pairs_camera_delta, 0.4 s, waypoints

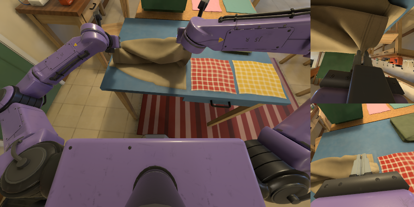R 138 -304 471, 8 -54 84, 100 9 -4, 4. L -208 -329 565, 7 -44 89, -100 -9 4, 10. Base. Head 0 66. Camera 1284, 0 -41 -91

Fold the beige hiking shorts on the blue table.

R: position x=-11 y=+46 z=+22 rotation rx=+9.8 ry=+1.0 rz=-0.9 grip=-3 | L: position x=-9 y=+4 z=+13 rotation rx=+6.7 ry=+0.8 rz=-0.4 grip=-5 | base forward=+0 left=+0 turn_left=+0.0
